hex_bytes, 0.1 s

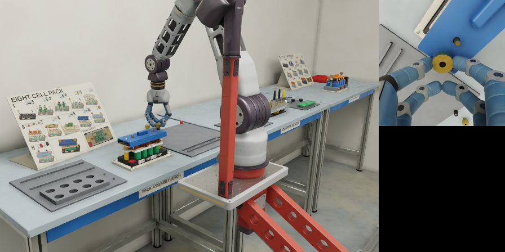R -123 433 1490, 0 100 10, -100 0 1, 22, tips 18 -18 147, 18 20 147, -18 7 143, -18 -8 143. Base. Camera 1430, 0 29 96, 100 -1 0

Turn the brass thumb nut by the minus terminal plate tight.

80D7CF7FD8467F7ABBF1D7FF7F48058008118098008108058007F1805800800800
